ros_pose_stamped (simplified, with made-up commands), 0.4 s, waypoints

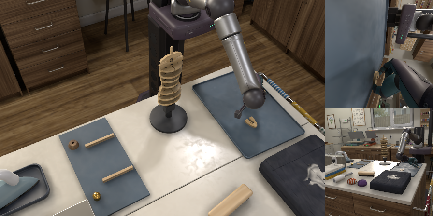R 544 66 904, 5 81 -58, -100 7 1, 18, tips 15 25 124, 15 73 125, 7 44 63, -10 41 57, -22 41 52. Base. Camera 1192 -832 1950, -56 35 -75, 52 85 1
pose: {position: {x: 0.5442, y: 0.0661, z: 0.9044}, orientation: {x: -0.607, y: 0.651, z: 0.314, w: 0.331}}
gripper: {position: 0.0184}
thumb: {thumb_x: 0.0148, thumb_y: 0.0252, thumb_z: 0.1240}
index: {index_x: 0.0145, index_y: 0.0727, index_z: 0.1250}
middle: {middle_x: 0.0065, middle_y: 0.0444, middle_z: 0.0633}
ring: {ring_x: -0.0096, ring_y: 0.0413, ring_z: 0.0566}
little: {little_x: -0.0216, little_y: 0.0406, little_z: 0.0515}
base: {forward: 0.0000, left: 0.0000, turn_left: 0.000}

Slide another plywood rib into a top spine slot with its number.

pose: {position: {x: 0.5083, y: 0.1182, z: 0.9852}, orientation: {x: -0.550, y: 0.685, z: 0.320, w: 0.355}}
gripper: {position: 0.0040}
thumb: {thumb_x: 0.0147, thumb_y: 0.0297, thumb_z: 0.1230}
index: {index_x: 0.0156, index_y: 0.0672, index_z: 0.1240}
middle: {middle_x: 0.0065, middle_y: 0.0445, middle_z: 0.0658}
ring: {ring_x: -0.0100, ring_y: 0.0422, ring_z: 0.0579}
little: {little_x: -0.0212, little_y: 0.0413, little_z: 0.0524}
